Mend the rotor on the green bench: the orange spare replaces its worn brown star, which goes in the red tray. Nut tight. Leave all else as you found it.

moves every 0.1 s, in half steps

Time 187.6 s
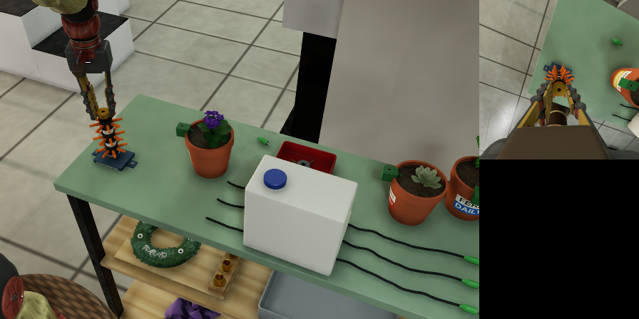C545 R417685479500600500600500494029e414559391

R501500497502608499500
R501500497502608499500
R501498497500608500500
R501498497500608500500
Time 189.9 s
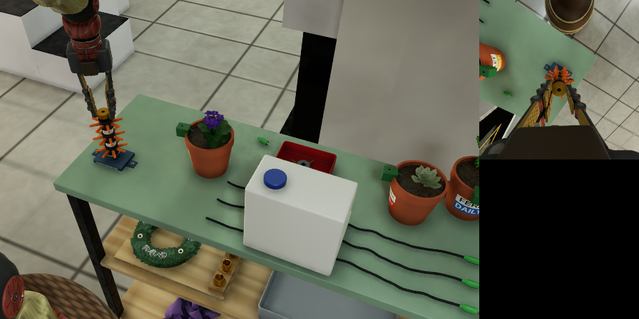C545 R417685480500600500402500482029e414559391

hold
R499498496500496500500
R501496496500478500500
R501496497500454500500
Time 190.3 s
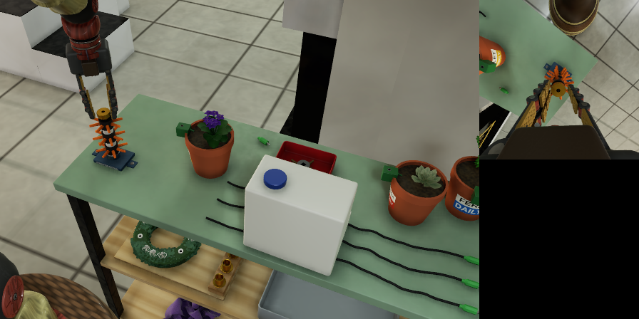C545 R416685479500600500405500470039e414559391

R501496497503426501500
R501496497501404502500
R502496495500396500500
R501496497500394500500
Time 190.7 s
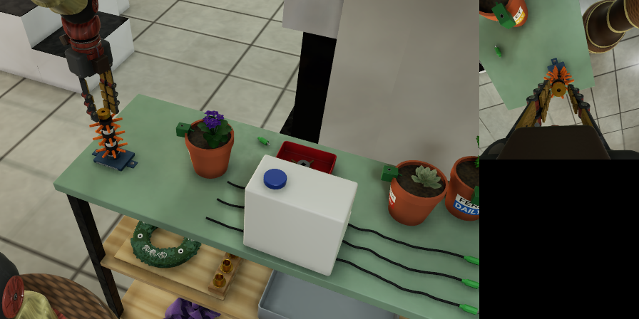C545 R417685479500600500448500415039e414559391

R501496497501394502500
R501496497501394502500
R501496496501394502500
R501496497500394500500
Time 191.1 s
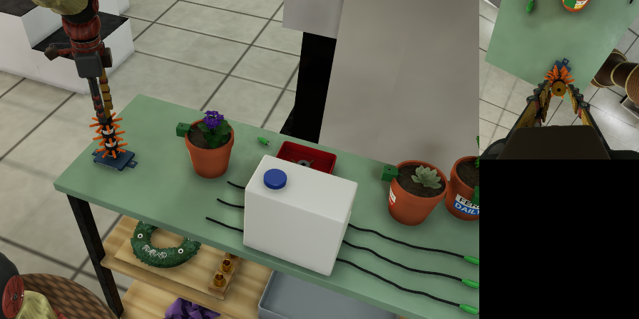C545 R417685479500600500525500403039e414559391

R501496497500394500500
R501496497501394502500
R501496497501394502500
R503496497500394500500
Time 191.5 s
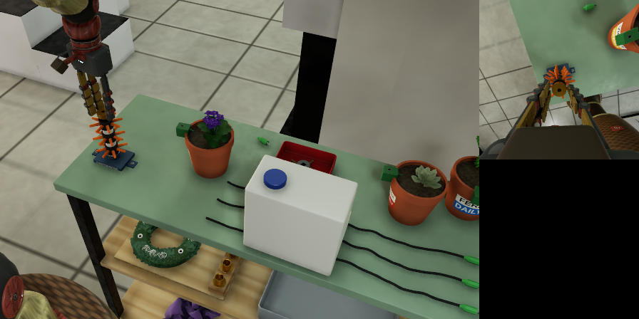C545 R417685479500600500587500451039e414559391

R501496497500392500500
R499496498501392502500
R501496497501394502500
R501496497500394500500
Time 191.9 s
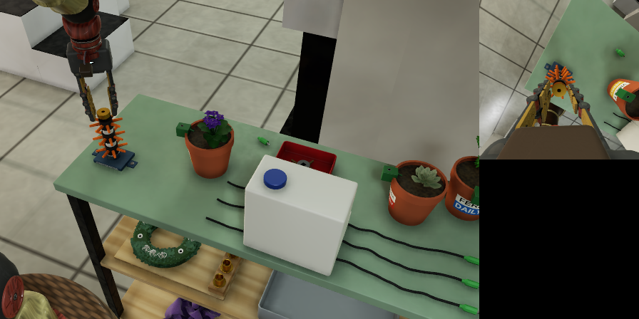C545 R417685479500600500595500530039e414559391

R501496497500394500500
R499498498501394502500
R501498497501394502500
R501496497501394502500
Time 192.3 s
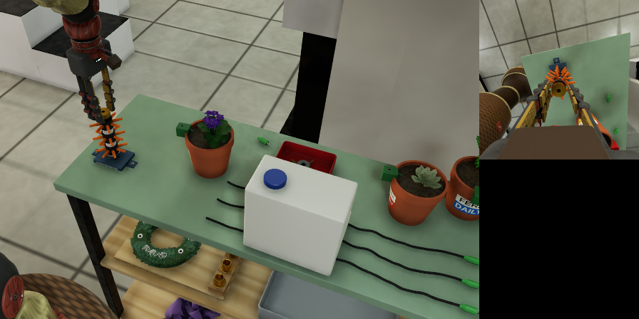C545 R417685480500600500544500590039e414559391

R501496496500394500500
R499496496502394499500
R499496496501394502500
R499496498501394502500
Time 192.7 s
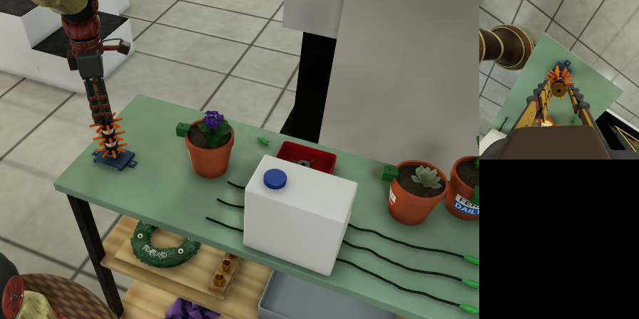C545 R416685480500600500466500594039e414559391

R501496497501394502500
R501496496500394500500
R501496496500394500500
R501496496501400502500
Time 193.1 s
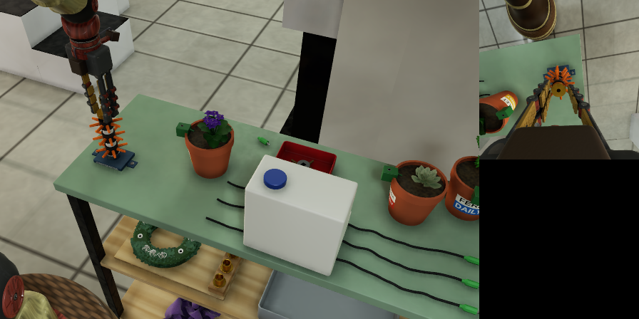C545 R416685479500600500409500541039e414559391

R501496497501438502500
hold
hold
R499496496500500500500
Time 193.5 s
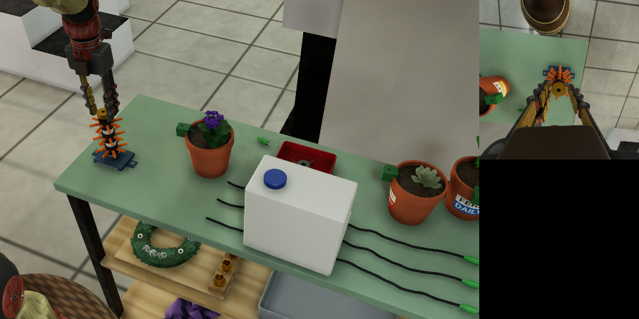C545 R416685480500600500403500524039e414559391

hold
R501496497502500499487
hold
hold
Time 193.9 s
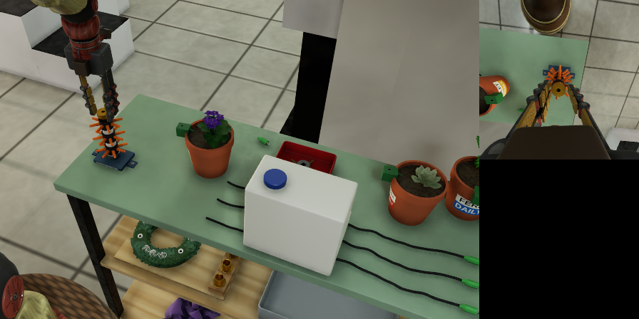C545 R416685479500600500403500524039e414559391

hold
hold
hold
hold
